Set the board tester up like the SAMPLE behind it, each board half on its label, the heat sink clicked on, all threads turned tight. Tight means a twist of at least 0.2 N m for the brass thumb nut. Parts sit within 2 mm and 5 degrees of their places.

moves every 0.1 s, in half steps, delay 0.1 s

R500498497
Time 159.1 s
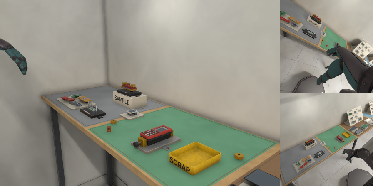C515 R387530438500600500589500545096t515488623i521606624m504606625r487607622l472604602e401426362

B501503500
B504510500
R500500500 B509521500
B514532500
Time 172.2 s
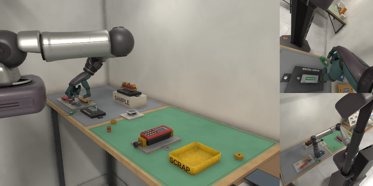C515 R423577516501600498405500470023t517521606i517573608m506544574r491540566l479539560e482507450

R448520500501544502500
R457532500501540502500
R467544499503536500500
R480546499503526500500
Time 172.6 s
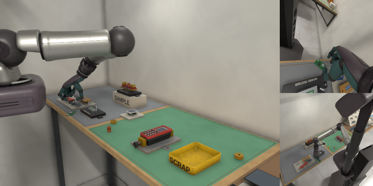C515 R414581516501600499400501497023t517521606i517573608m506544574r491540566l479539560e483507447

R490544498503516500500
R496532498
R497520497
hold
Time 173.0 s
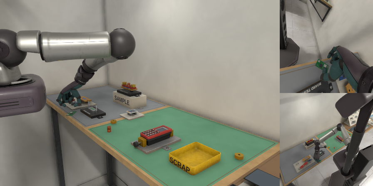C515 R413588516500600500400500507023t517521606i517573608m506544574r491540566l479539560e483509446

hold
hold
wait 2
R499510498
R500522500
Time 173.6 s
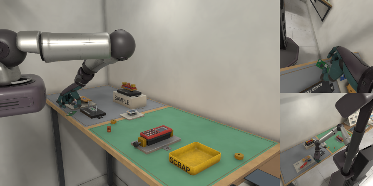C515 R412589516500600500400500507023t517521606i517573608m506544574r491540566l479539560e483510446

R500534500
R500538500501500502500
R500532497
R499522496
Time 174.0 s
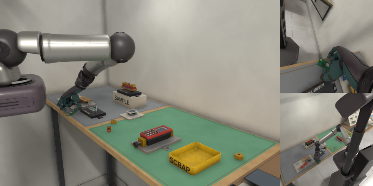C515 R413594517500600500400500507023t517521606i517573608m506544574r491540566l479539560e483513447

R500510497
hold
hold
Rt500505500i500495500
hold
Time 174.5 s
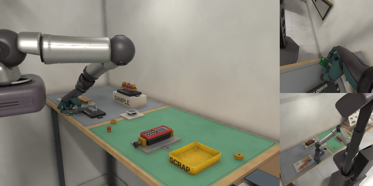C515 R413596517500600500400500507023t517521606i517573607m506544574r491540566l479539560e483514447

hold
Ri500496501
Ri500496501
Rt500499500i500500501
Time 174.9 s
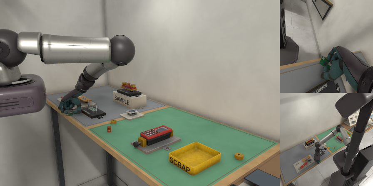C515 R413596517500600500400500507016t517525607i517568608m506544574r491540566l479539560e483514447

R500502497t500500499i500498499l500501499
R500502497t500502498i500497498m500500497r499500498l500501498
Rt501504499i501495499r500500497l501500497
Ri501495499m500500497r500500497l501500497
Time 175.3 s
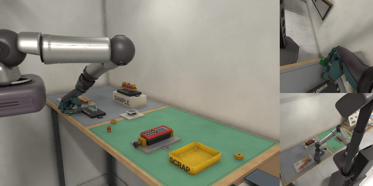C515 R413596517500600500400500507016t517525606i517568607m506544572r490540565l479539558e483514447

Rt501504499m500500497r500500497
Rt501505498i501494498m500500497r500500497l500500498
Rt501506498i501493498m500500497r500500497l500500498
hold
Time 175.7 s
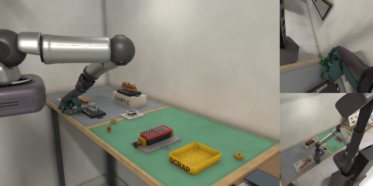C515 R413596517500600500400500507016t517525606i517568607m506544569r490540561l479539555e483514447

Rm500500497r500501497l500501498
R499494496
R499480496m500500497l500501498
R500460497500496500500t500506498r499501498l500501498
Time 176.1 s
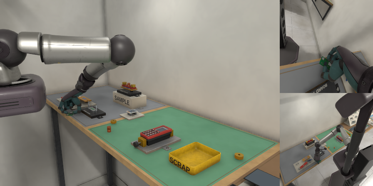C515 R413595516500600500400500507016t517525607i517567608m506544565r490541558l479540553e483513447

R499438498500488500500e500476503
R504428499499476498500m500501499r500501499l500501499e499476508
R511426498499466498500
R524432498497458500500m500501499r500502499
